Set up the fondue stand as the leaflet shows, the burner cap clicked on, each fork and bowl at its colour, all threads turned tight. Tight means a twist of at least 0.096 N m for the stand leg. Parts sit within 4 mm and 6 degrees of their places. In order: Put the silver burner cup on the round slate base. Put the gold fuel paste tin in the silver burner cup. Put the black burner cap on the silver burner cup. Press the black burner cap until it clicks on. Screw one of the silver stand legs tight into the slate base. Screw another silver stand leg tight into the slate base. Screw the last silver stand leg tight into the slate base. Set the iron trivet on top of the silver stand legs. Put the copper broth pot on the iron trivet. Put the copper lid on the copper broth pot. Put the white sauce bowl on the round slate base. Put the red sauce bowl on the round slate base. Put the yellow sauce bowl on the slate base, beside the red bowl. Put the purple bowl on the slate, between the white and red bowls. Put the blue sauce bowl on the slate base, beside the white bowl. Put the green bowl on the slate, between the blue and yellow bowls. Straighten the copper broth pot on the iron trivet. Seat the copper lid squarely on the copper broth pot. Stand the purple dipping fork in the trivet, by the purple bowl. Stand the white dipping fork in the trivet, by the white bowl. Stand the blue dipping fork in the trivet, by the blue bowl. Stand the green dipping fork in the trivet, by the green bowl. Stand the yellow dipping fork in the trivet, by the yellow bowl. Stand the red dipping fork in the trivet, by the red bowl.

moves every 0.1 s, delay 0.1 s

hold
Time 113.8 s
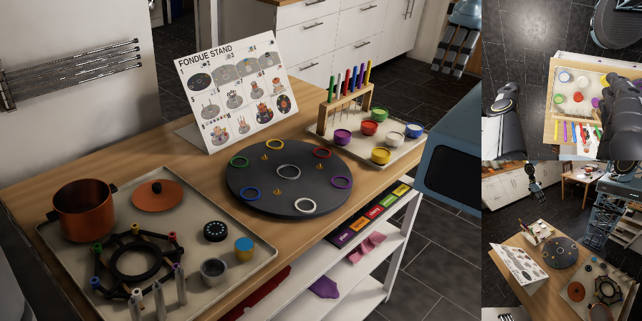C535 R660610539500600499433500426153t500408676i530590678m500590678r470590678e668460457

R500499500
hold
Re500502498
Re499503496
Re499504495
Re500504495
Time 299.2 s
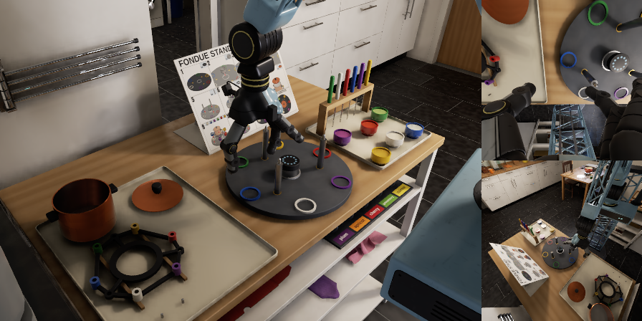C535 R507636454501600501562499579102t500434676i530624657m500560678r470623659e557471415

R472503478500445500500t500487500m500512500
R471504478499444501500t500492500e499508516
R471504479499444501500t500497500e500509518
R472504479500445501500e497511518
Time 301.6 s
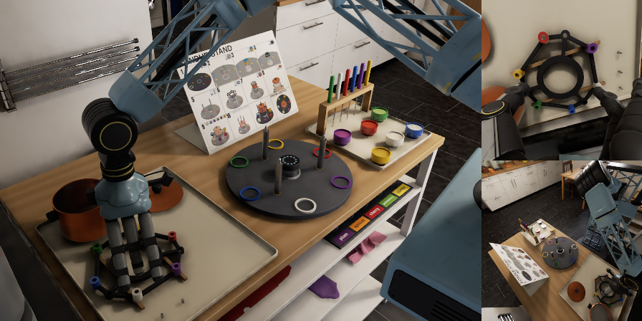C535 R445661410501600497535497407122t500426676i530624657m500571678r470623659e530526452

R501503500500500500500
R501501500
hold
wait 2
R500506502
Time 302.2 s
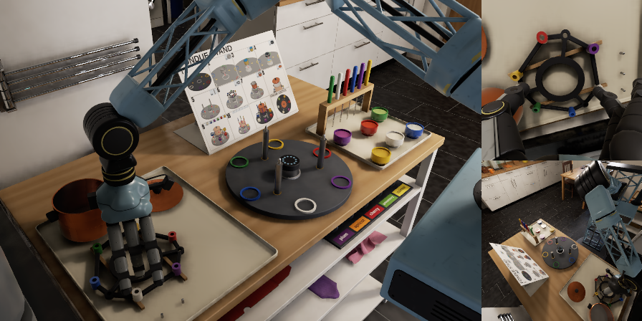C535 R445662410501600497535497407122t500426676i530624657m500571678r470623659e530527452

R500512502
R500512501
R500509500
R500512500
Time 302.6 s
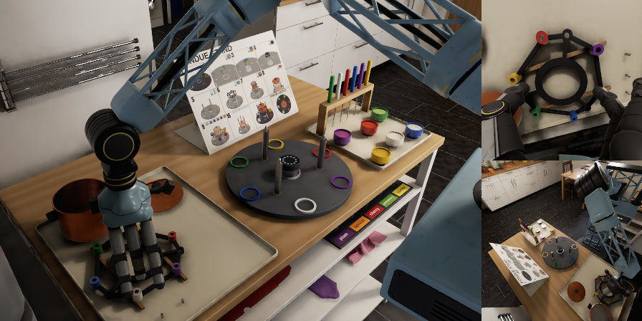C535 R445667411501600497535497406122t500426676i530624657m500571678r470623659e528529452

R500516500
R500514500e497510502
R500508500
hold
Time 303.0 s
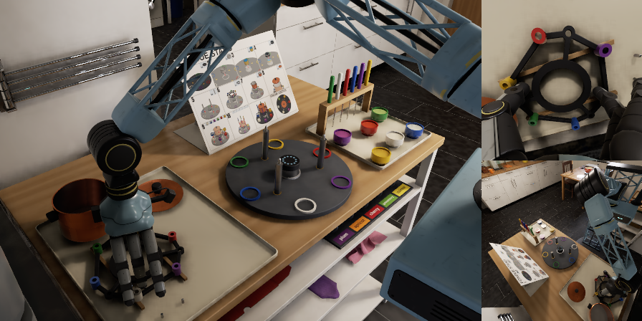C535 R445672411501600497535497407122t500426676i530624657m500571678r470623659e527533452

R501502500
hold
hold
Rt500503500m500498500r500502498
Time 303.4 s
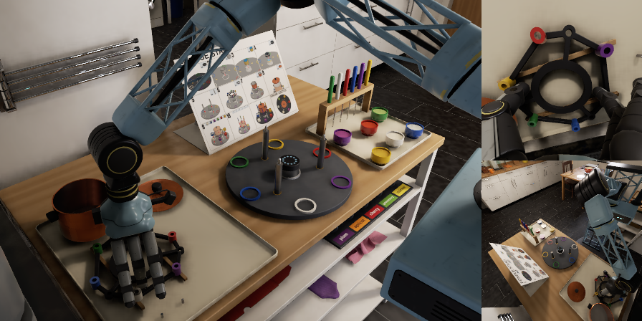C535 R445672411501600498536498407122t500426676i530624657m500571678r470623659e526533452

Rt500506500m500494500
Rt500510500m500491500
R501501500499501500500t500503500m500497500
Rt500513501i500496504m500483501r500499500
Rt500523501i500493506m500466499r500497503
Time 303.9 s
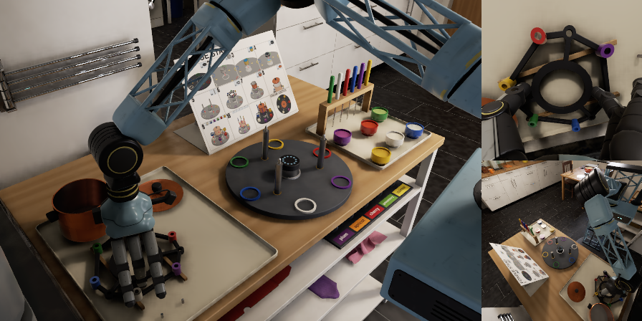C535 R445673411500600498535498406114t500429676i530624657m500566678r470622660e527532452

Rt500534499i500493506m500453494r500494505
R500501500499501499500i500492506r500493505
Rt500536498i500492506m500454492r500493505
R501500500t500535498i500492506r500493505
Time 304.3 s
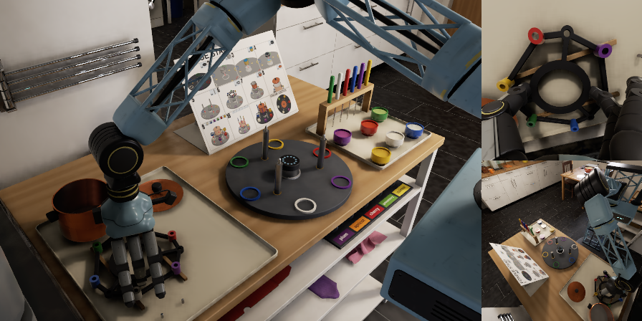C535 R445673411501600498534498406106t500432676i530616664m500561679r470614666e526533452

R501493500499500500500t500533498i500492505m500456493r500492505
R502485501499499500500t500530499i500492505m500459494
R510474505t500527499i500492505m500462495r500495503
R522465509t500525500i500492505m500466496r500495503
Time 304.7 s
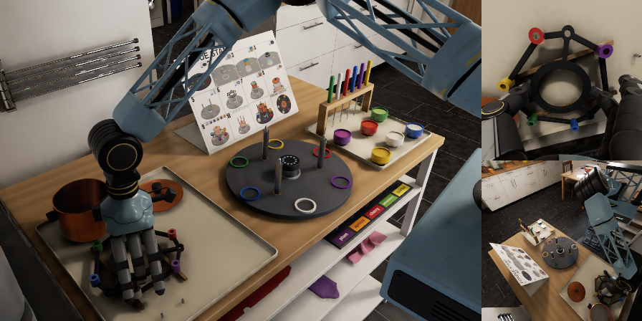C535 R446669411501600498535498406106t500432676i530606671m500562679r470607670e530528453

R534464515t500523500i500493504m500468497r500494503e536468513
R542467519t500522500i500496502m500470497e543468516
R547472523m500471498e546468515
R549474524t500521500i500498500m500472498r500493504e547469512
